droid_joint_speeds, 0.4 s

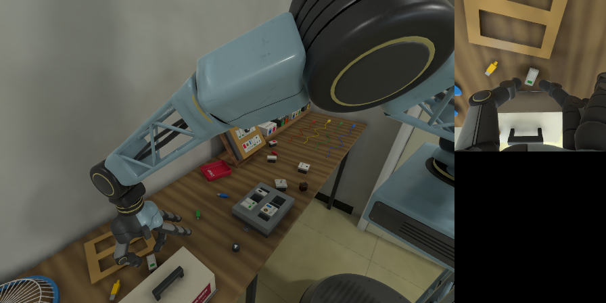R joints -76 62 -36 80 42 52 111, 522 643 874, 0 0 -100, 11 -99 0, 34, tips 0 -30 176, 30 124 157, 0 27 178, -30 119 162. Torso joints 572. Camera 87 687 1431, 67 -52 -53, -62 -79 -2

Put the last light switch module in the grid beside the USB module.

[0.04, 0.08, 0.04, -0.03, 0.03, -0.06, 0.00, 0.83, 0.000, 0.009, -0.001, 0.000, 0.000, 0.000, 0.000, -0.009, -0.001, 0.000, 0.000, 0.000, 0.000]
